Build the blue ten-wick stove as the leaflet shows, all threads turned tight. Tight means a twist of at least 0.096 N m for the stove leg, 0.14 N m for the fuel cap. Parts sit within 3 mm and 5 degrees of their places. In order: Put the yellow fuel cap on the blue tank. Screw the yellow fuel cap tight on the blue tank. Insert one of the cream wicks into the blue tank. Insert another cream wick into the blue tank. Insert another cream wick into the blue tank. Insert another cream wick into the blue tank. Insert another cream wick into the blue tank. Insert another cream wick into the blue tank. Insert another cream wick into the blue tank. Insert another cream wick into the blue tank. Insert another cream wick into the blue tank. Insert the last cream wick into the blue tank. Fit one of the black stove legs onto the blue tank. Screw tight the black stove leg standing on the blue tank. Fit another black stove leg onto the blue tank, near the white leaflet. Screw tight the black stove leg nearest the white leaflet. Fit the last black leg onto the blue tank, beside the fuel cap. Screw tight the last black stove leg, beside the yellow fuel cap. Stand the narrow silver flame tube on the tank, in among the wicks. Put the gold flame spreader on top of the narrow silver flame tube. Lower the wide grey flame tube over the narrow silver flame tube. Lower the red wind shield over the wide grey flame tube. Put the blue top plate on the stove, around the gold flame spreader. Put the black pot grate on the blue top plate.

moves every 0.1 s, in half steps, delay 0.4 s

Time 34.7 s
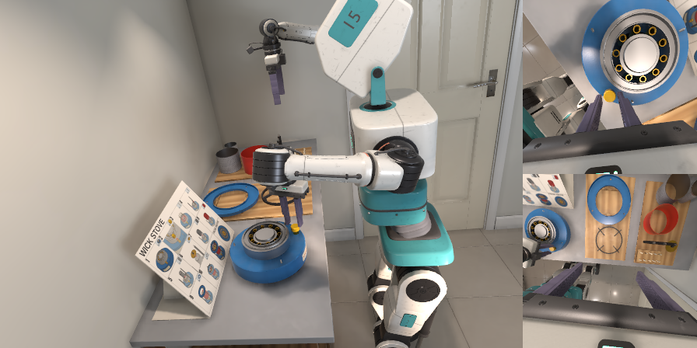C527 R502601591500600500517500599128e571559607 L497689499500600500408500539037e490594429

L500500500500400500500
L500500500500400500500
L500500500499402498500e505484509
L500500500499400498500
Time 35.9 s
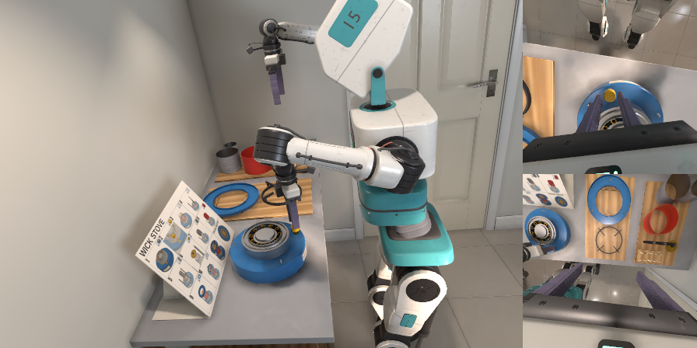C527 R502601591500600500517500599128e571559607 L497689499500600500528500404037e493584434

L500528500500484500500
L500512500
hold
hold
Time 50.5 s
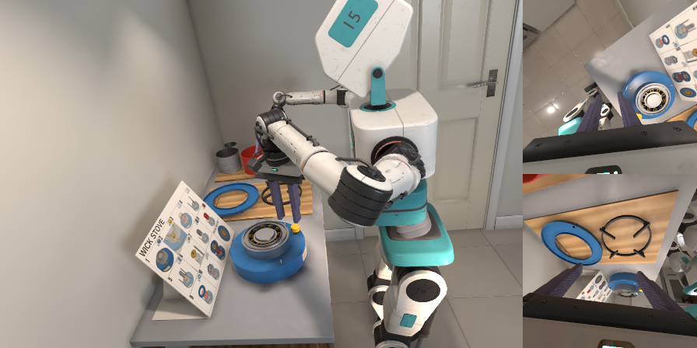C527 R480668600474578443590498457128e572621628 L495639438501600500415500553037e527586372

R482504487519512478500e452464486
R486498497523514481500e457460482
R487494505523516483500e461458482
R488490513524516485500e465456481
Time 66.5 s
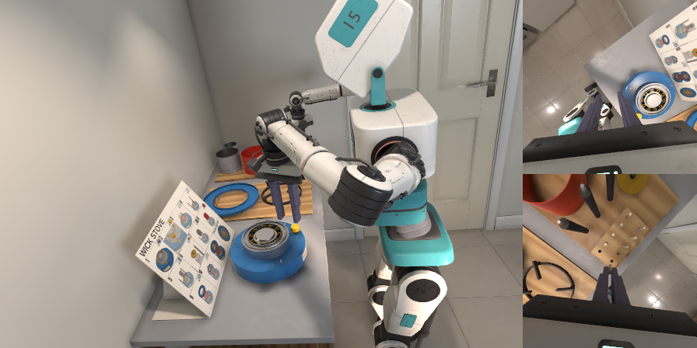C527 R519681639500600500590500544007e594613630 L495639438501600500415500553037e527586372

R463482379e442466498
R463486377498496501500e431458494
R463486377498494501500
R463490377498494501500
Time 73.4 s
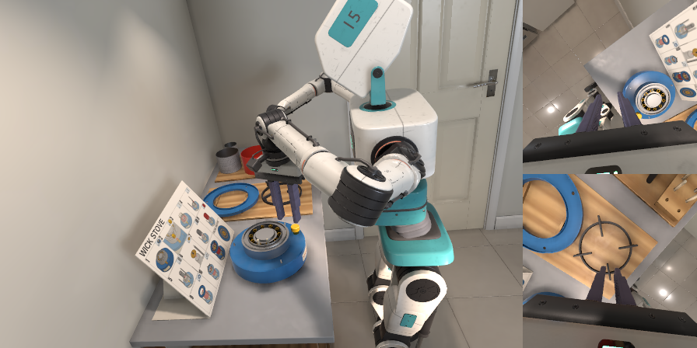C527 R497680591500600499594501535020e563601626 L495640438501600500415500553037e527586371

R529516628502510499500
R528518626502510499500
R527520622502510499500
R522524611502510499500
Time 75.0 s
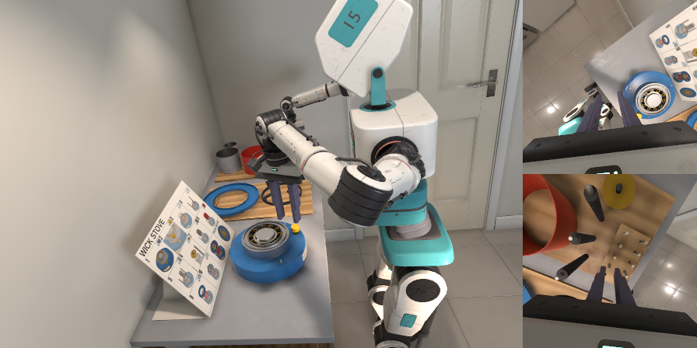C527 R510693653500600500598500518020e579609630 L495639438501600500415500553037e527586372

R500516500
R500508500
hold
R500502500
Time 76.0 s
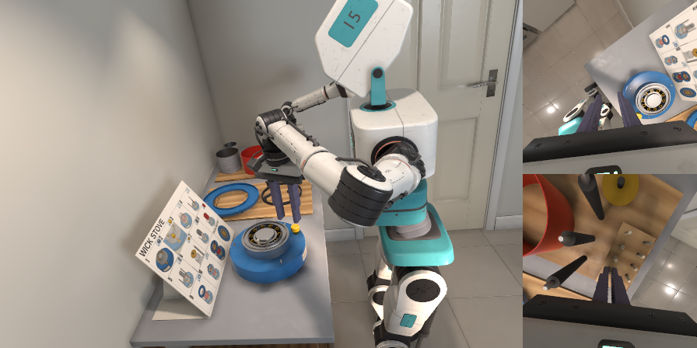C527 R509699653500600500598500519007e577610630 L495639438501600500415500553037e527586372

R497428493
R496408482
R487416454
R476434424
R468454399
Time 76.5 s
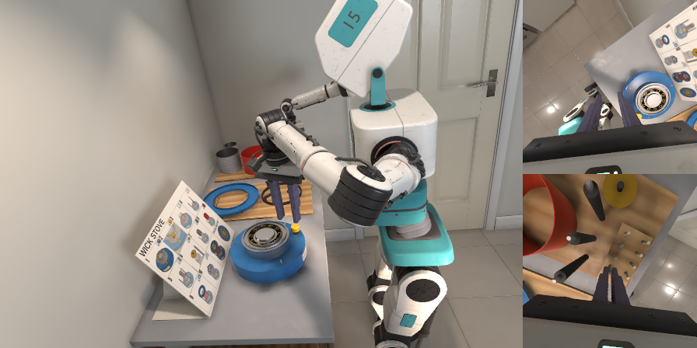C527 R509693653500600500598500519007e579609630 L495639438501600500415500553037e527586372

R463466384
R463476377
R463482377e452472490
R462486375
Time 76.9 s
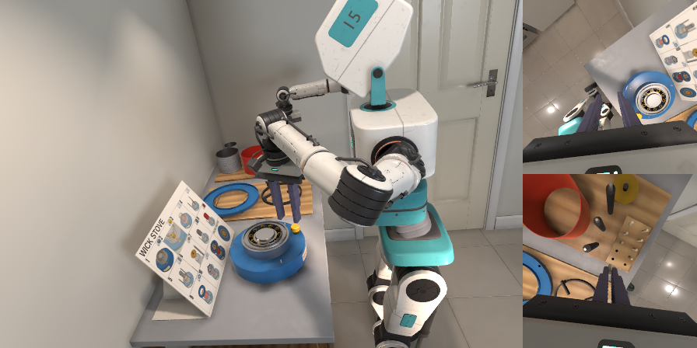C527 R505676640499600500598501518007e581607630 L495639438501600500415500553037e527586372

R462486375
R462490375
R463492377e424468469
R463492377
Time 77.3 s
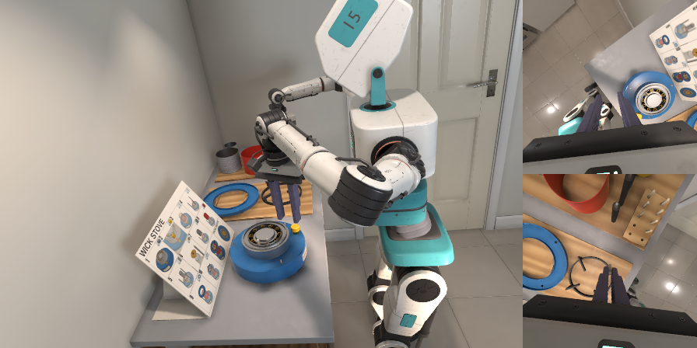C527 R496671610500600501598500519007e570601627 L495640438501600500415500553037e527586372

R462492375
R462494375
R462492375
R462494375e419478428
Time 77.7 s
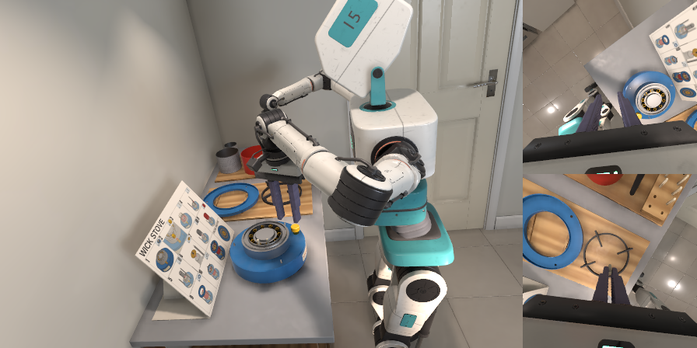C527 R490669587500600501598499519007e557596623 L495639438501600500415500553037e527586372

R460494376
R461494378
R463496377
R463498377
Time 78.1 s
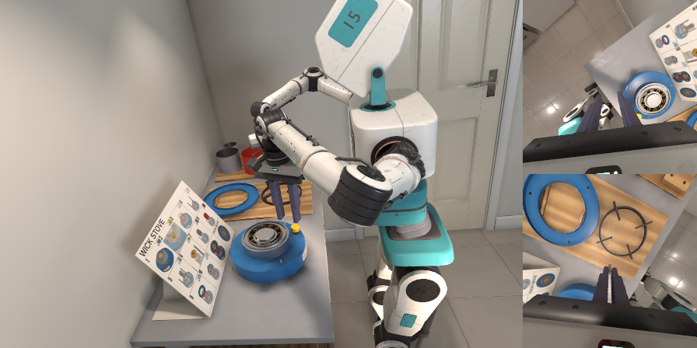C527 R482667559500600500598499518007e539592611 L495639438501600500415500553037e527586372

R462498375e447496394
R462498375
R462498375
R463502377
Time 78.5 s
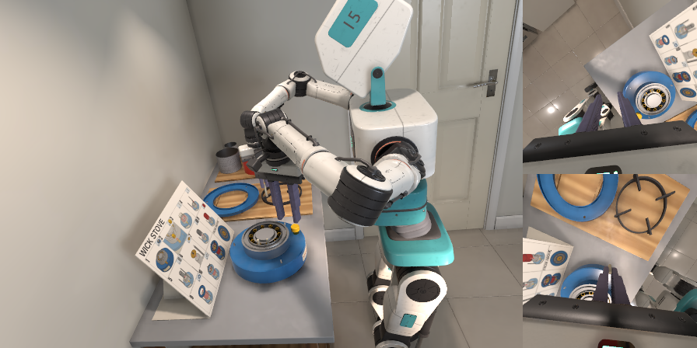C527 R473666529501600500598499518007e519589586 L495639438501600500415500553037e527586372

R462506382
R466514397
R474522420
R483528455
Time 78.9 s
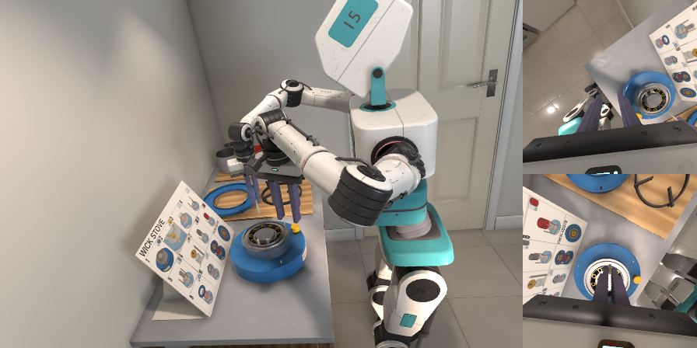C527 R466666505501600500598499518007e512590566 L495639438500600500415500553037e527586372

R491530486
R496520501
hold
hold
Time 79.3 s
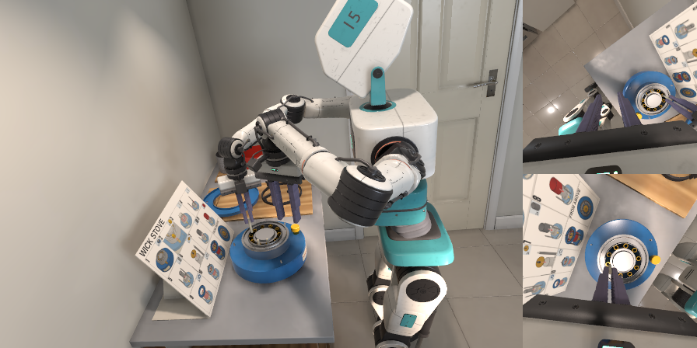C527 R460670483501600500598499518007e510599538 L495640438501600500415500553037e527586372

hold
hold
R498514501
R498528501
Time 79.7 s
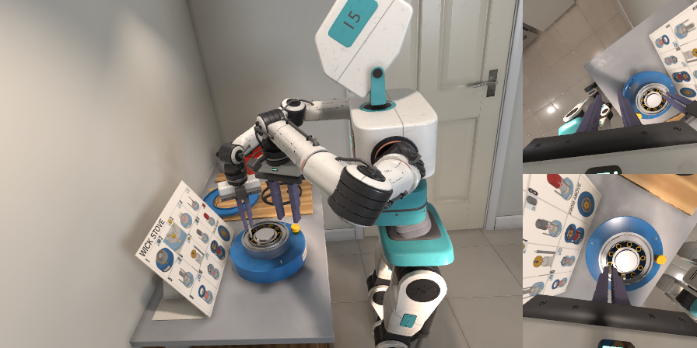C527 R459673483500600500598500519007e510600538 L495639438501600500415500553037e527586372

R500544500
R500552500
R500548500
R500532500500500500513
R500518500
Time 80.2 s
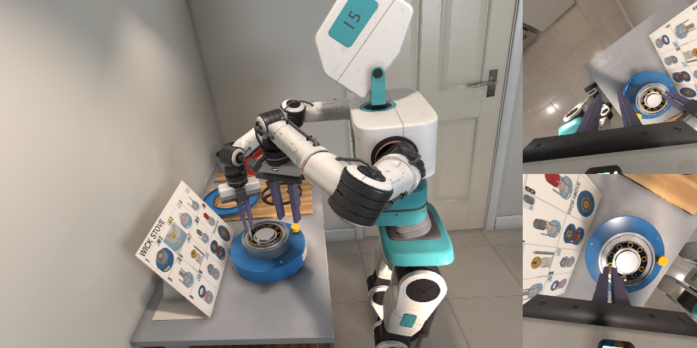C527 R459676484500600500598500519007e510601538 L495639438501600500415500553037e527586372

hold
R500502500
hold
hold
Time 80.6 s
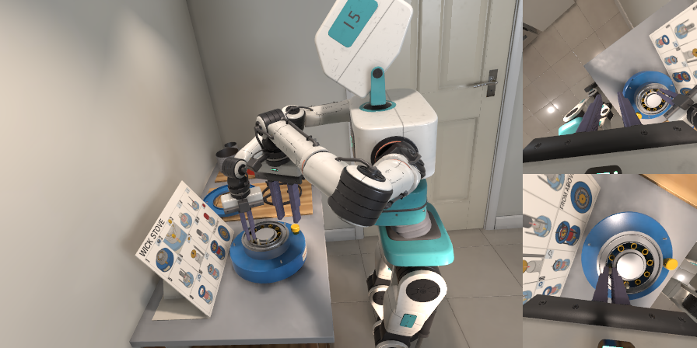C527 R459686483500600500598500519007e509607538 L495639438501600500415500553037e527586372

hold
hold
hold
R501482502
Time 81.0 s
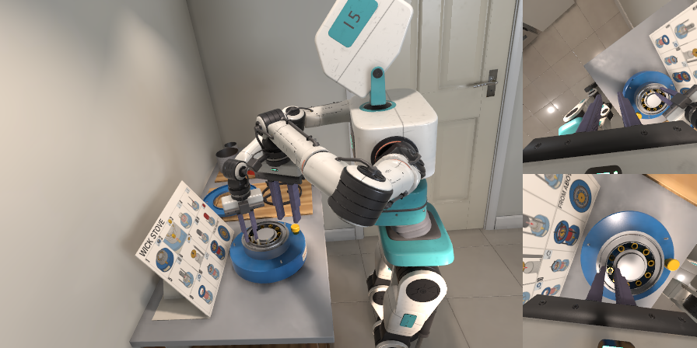C527 R459687483500600500598500519020e509607538 L495639438501600500415500553037e527586372

R504466509
R515458541
R529462577
R537470606e510448622
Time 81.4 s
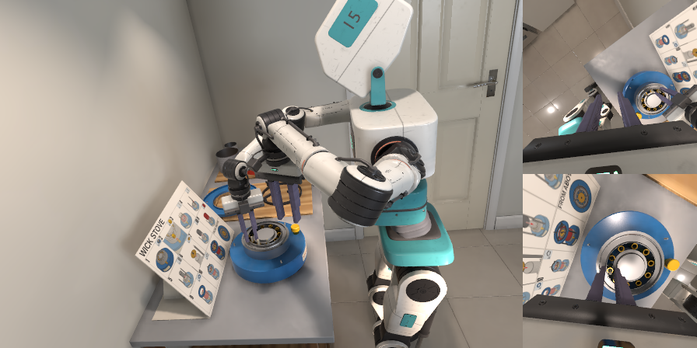C527 R459687483500600500598500519020e509607538 L495639438501600500415500553037e527586372

R544482618
R548490623
R549494625
R549496625
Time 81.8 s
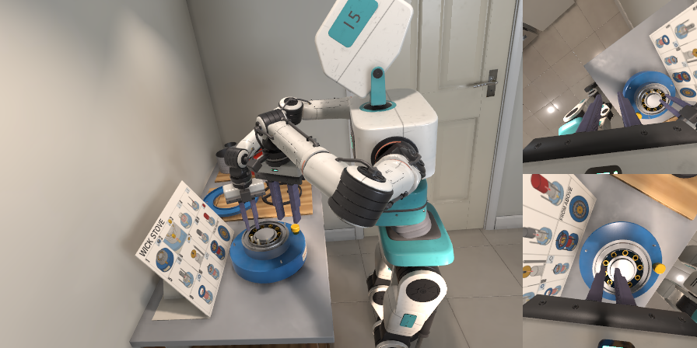C527 R463678495499600500598501519020e510597557 L495640438501600500415500553037e527586371

R549500625
R547502625e566494601
R547504625e571498593
R546504624e581504591
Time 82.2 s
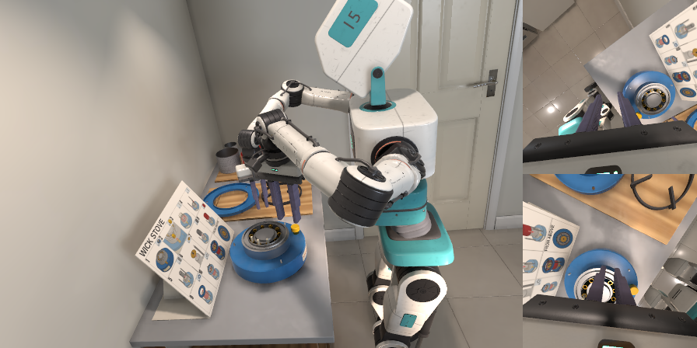C527 R472676518499600500598501519020e515592578 L495640438501600500415500553037e527586371

R549506625e584512582
R548506623e590518575
R548506623e593522566
R546508624e596524556
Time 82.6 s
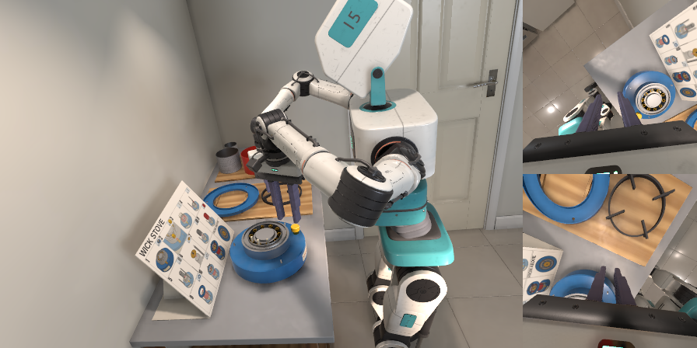C527 R483676548500600499598501519020e534592607 L495639438501600500415500553037e527586371

R546510622e597528547
R548512623e595532537
R547512621
R547512621
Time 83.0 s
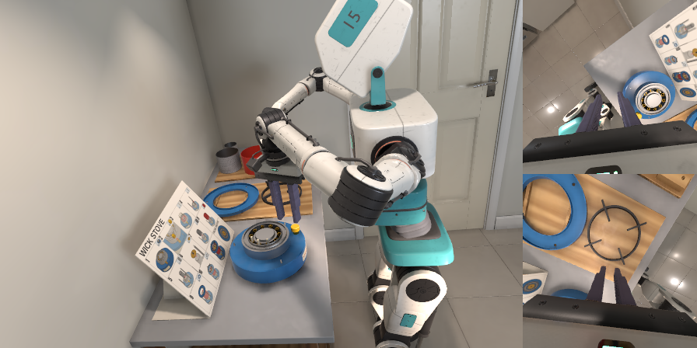C527 R492677572500600499598500519020e550595619 L495639438501600500415500553037e527586371

R546512622
R546516622
R546518622
R546520622
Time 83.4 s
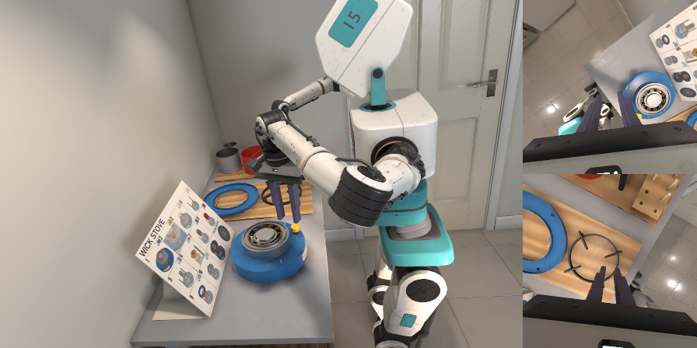C527 R503680602500600499598500519020e576605629 L495640438501600500415500553037e527586372

R545522620
R541528609
R534532590
R521532556
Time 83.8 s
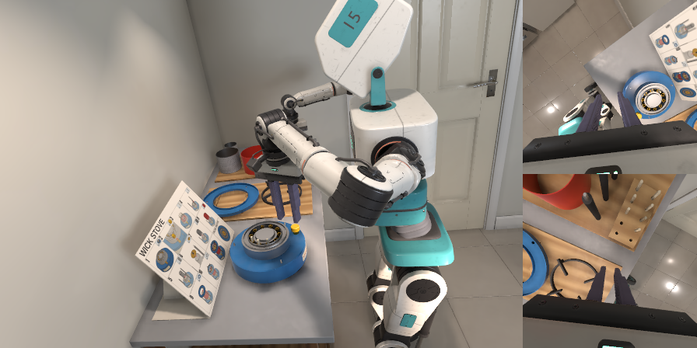C527 R513683628500600499598500519020e589611630 L495639438501600500415500553037e527586372

R507528525
R498518507
hold
hold
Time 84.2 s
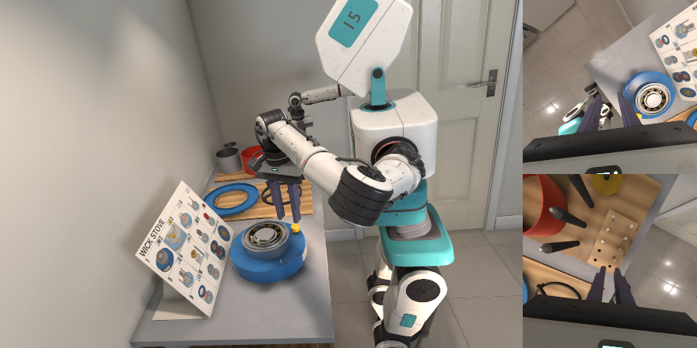C527 R521689648500600499598500519020e593613630 L495639438501600500415500553037e527586372

hold
hold
R499514498
R501526497
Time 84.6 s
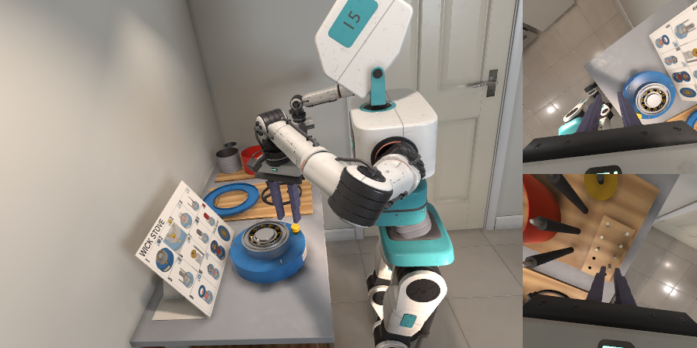C527 R522693652500600500598500519020e592613630 L495639438501600500415500553037e527586372

R502530499
R500524500500502500486
R498516501
hold
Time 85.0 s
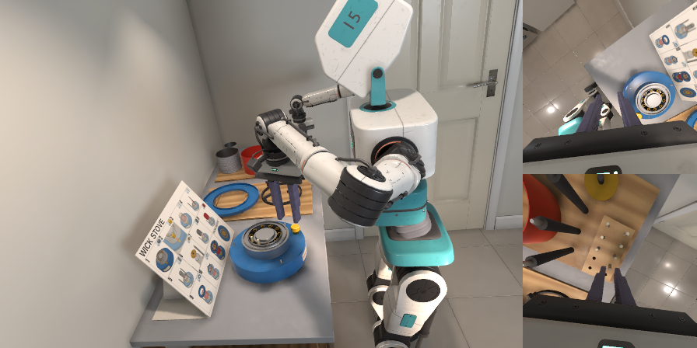C527 R522695652500600500598500519020e592614630 L495639438501600500415500553037e527586372

R500502500
hold
hold
hold
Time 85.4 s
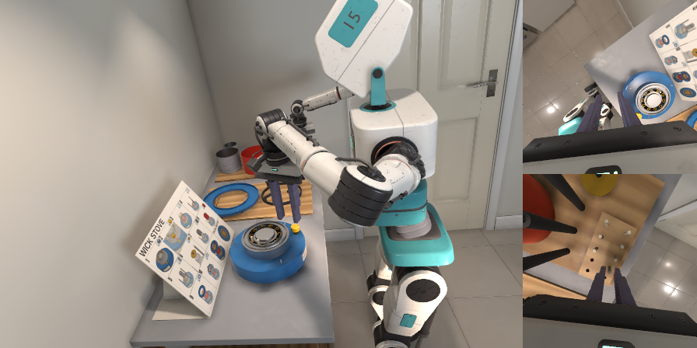C527 R522699652500600500598500518020e591614630 L495639438501600500415500553037e527586372

hold
R500482500
R499460498
R497430493500502500500
R496410482500504500500
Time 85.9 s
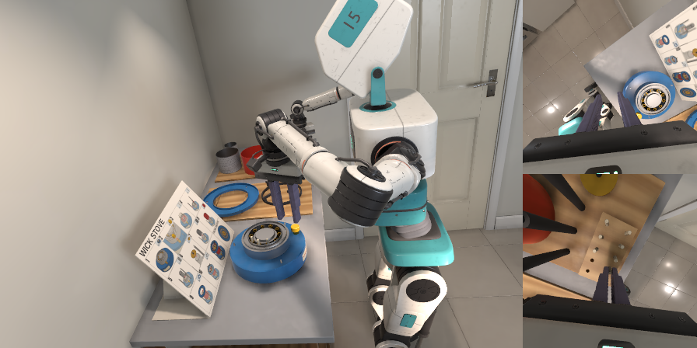C527 R522699652500600500598500518007e591614630 L495639438501600500415500553037e527586372

R489416455500508500500
R480434424500510500500
R472452397499510498500
R469466383499510498500
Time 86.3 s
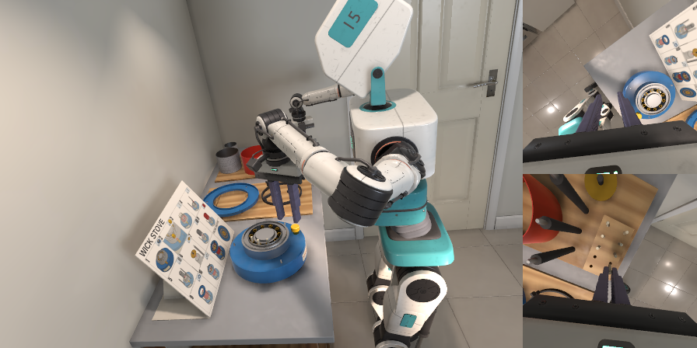C527 R521685650500600500599500516007e594613630 L495639438501600500415500553037e527586372

R467476378499510498500
R468482375498510501500e453472500 Le500500500
R467486373498510501500
R466486374498512501500
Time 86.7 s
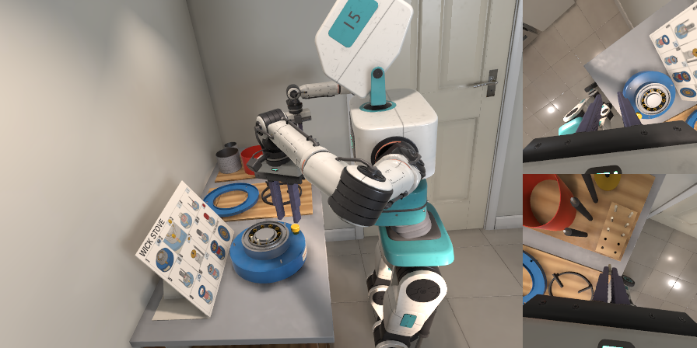C527 R517674633500600501600500510007e593612630 L495639438501600500415500553037e527586372

R467492373497512499500
R466492374498510501500
R467494371498510501500e409458474
R467492371496510501500e405454463
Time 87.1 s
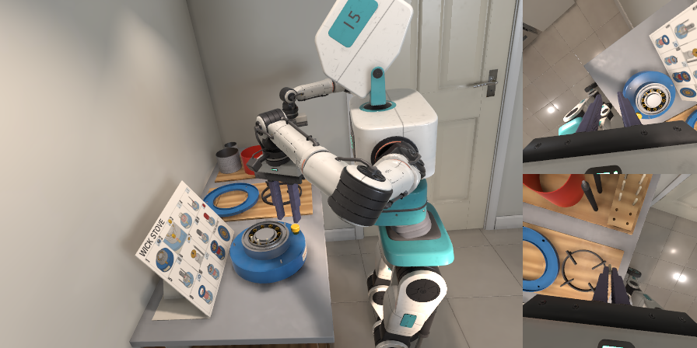C527 R509670602500600501600500501007e579605629 L495639438501600500415500553037e527586372

R465492372496510501500
R466494374498510501500
R465496372498512501500
R465496372498512501500e404472421
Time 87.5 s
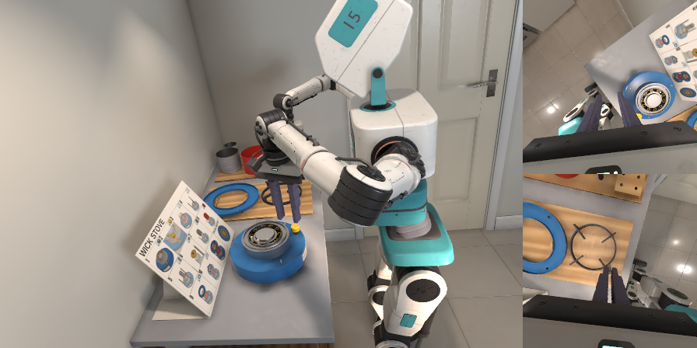C527 R503668575500600501600500493007e559596623 L495639438500600500415500553037e527586372

R465496372496510501500e415472415
R466496374496510501500
R466496374498510501500
R466498374498510501500
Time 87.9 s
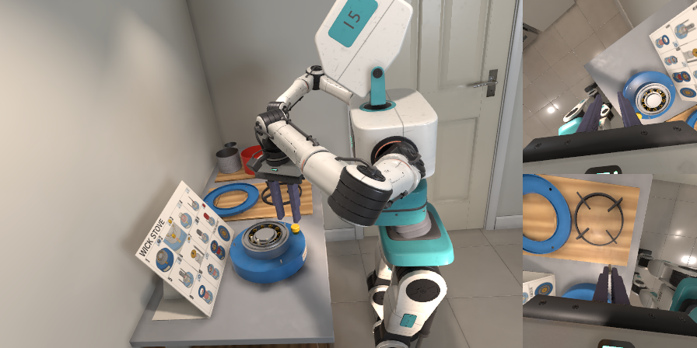C527 R497667551500600501599500485007e542591613 L495640438501600500415500553037e527586372

R466498374498510501500
R466500374499510503500
R466502374499510503500e464502381
R465506379498510501500
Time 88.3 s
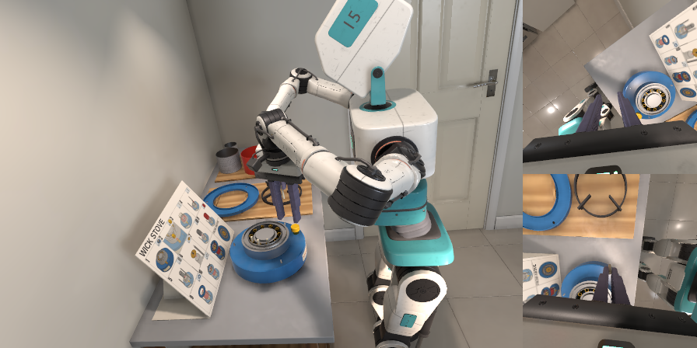C527 R490666523501600501598499478007e524587592 L495639438501600500415500553037e527586372

R469514394498510501500
R475522417
R483528455
R492530484499502503500
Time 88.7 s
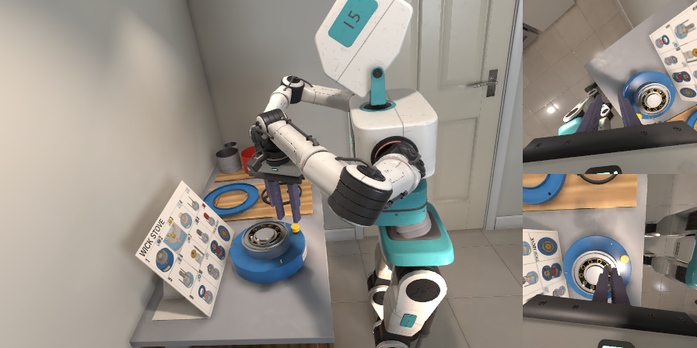C527 R483667496501600501596499470007e513587566 L495639438501600500415500553037e527586372

R496520500
R498508501499500503500
hold
R498500501
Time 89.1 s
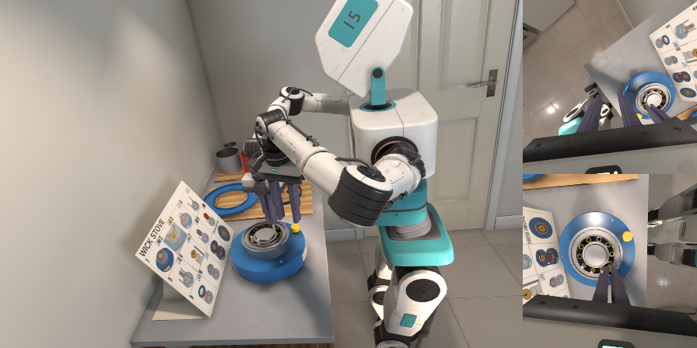C527 R479672481501600501594499467007e511592548 L495640438501600500415500553037e527586372

hold
hold
hold
R501512502
